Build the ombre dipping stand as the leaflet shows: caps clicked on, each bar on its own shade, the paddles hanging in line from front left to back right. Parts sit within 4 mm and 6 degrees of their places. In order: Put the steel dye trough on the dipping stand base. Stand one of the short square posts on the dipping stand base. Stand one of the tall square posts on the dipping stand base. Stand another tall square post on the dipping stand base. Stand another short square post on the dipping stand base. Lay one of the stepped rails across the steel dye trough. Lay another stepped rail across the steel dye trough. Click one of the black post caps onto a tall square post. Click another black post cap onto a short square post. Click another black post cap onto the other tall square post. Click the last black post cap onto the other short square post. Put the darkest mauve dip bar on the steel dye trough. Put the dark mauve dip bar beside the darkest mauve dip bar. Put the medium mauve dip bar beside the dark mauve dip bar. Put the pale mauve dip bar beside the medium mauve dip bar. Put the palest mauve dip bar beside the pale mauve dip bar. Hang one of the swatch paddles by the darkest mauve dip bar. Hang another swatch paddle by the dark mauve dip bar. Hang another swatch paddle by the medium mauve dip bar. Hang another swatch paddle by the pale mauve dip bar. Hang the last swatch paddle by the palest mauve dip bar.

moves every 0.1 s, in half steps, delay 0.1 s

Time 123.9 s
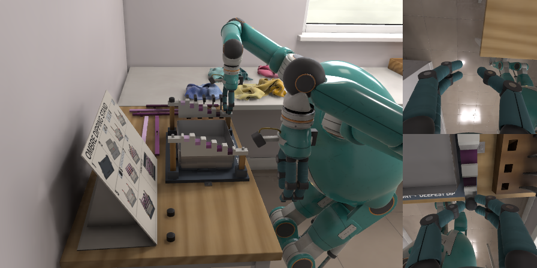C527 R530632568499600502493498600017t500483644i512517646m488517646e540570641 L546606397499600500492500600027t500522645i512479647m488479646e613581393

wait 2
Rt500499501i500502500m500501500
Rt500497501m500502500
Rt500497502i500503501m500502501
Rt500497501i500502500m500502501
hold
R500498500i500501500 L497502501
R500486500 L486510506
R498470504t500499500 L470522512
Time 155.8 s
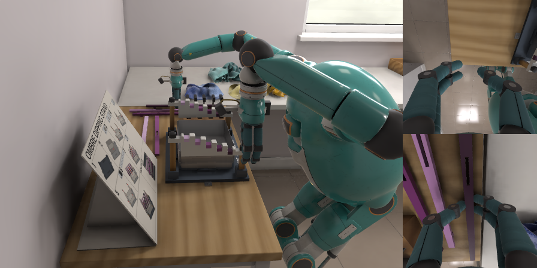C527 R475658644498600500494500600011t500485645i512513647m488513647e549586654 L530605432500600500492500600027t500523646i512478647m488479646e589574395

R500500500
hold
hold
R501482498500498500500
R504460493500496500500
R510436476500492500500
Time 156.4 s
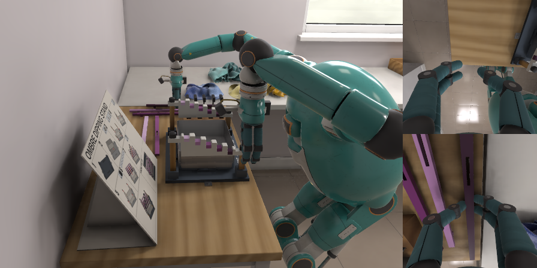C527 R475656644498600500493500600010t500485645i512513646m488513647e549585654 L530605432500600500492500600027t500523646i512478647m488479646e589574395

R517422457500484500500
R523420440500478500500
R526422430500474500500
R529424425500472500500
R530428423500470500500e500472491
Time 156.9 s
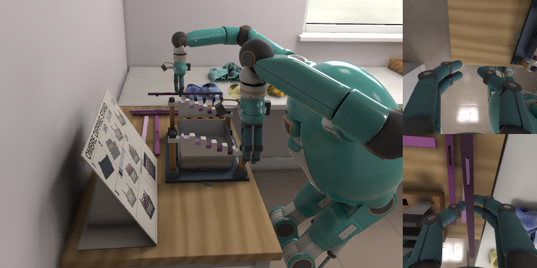C527 R480636631497600500477500597010t500485645i512513646m488513647e553579654 L530605432500600500492500600027t500523646i512478647m488479646e589574395

R532432420500470500500
R533438416499468497500
R535446412499466497500
R537454409500466500500
R539464405500466500500
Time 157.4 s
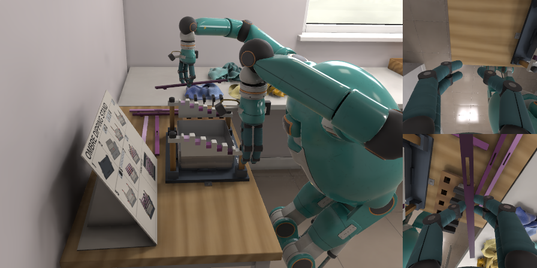C527 R490619608497600499449499586010t500485645i512513646m488513647e551573651 L530605432500600500492500600027t500523646i512478647m488479646e589574395

R538472403500464500500
R539482401500462500500e467478463
R540490399500462500500e465478458
R540500399500462500500e461484453
R540508399501462498500e455488446
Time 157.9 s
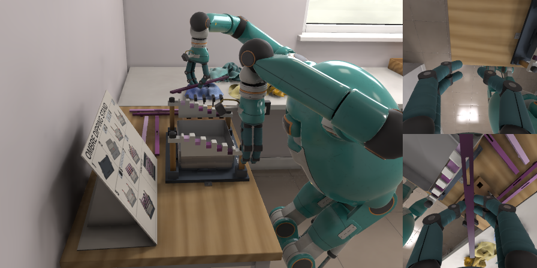C527 R501612581497600500422498563010t500485645i512513646m488513647e543568642 L530605432500600500492500600027t500523646i512478647m488479646e589574395

R540512399500462500500e455488442
R542516400500462500500e456492437
R542518400500462500500t500515494m500486494e456494428
R540518399500462500500e456496422
R540518399500462500500e460496415
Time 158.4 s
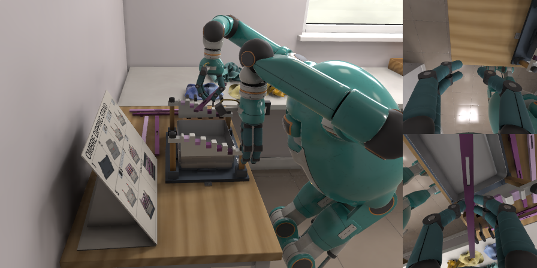C527 R512615553497600500405497531010t500485645i512513646m488513647e530565625 L530605432500600500492500600027t500523646i512478647m488479646e589574395

R539520401501462498500e465498410
R536526406501464498500e469504410
R533530418500470500500e475510420
R523534446500480500500e484510447
R510532476500490500500e490512475
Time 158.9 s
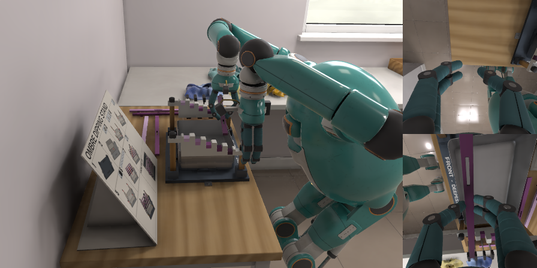C527 R523622527497600501400497497010t500485645i512513646m488513647e521566601 L530605432500600500492500600027t500523646i512478647m488479646e589574395

R503518495
hold
R500500500 L500500500
hold
hold
hold
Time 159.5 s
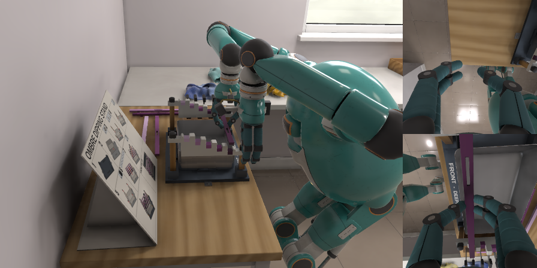C527 R524627524497600501400497493010t500485645i512513646m488513647e520568598 L530605432500600500492500600027t500523646i512478647m488479646e589574395

R498502499
R496506498499498502500
R498508499
R500510500
R500510500
R500512500
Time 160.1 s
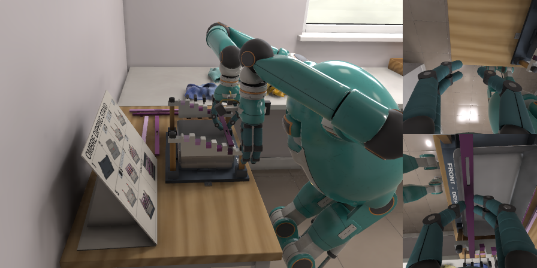C527 R524629523496600500400496492010t500485645i512513646m488513647e519568598 L530605432500600500492500600027t500523646i512478647m488479646e589574395

R500512500
R500510500
R500510500
R500512500
R500512500
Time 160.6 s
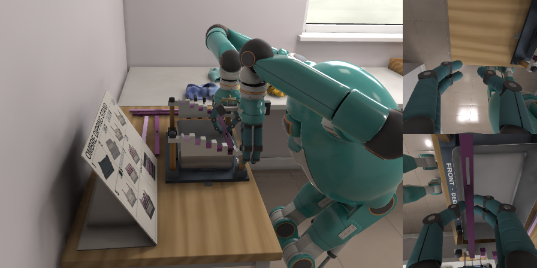C527 R524632523496600500400496492010t500485645i512513646m488513647e519570598 L530605432500600500492500600027t500523646i512478647m488479646e589574395

R500510500
R500506500
hold
R500502500
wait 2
Rt500508497i500494498m500492497
Rt500499500i500499500m500499500
Rt500498500i500502500m500502500
Rt500498500i500503500m500503500
Rt500497500i500504500m500504500
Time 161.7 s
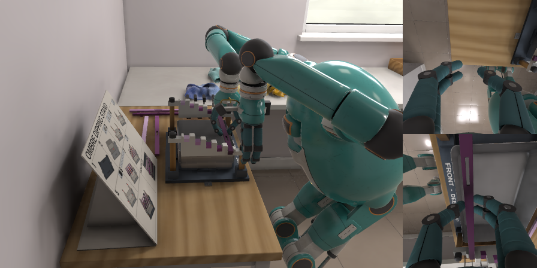C527 R523634523496600500400496492013t500483646i512514647m488514647e518571597 L530605432500600500492500600027t500523646i512478647m488479646e589574395

hold
Rm500503500
hold
Ri500501500
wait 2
R500482500
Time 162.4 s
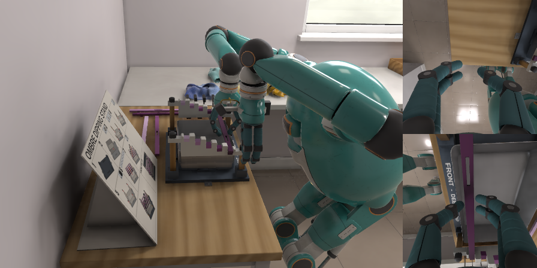C527 R523634523496600500400496492021t500480646i512518647m488518647e518571597 L530605432500600500492500600027t500523646i512478647m488479646e589574395

R498462504500502500500
R493440519500508500500
R487430538498518499500
R478444565498530499500e527474567
R469468588498540499500e533484586
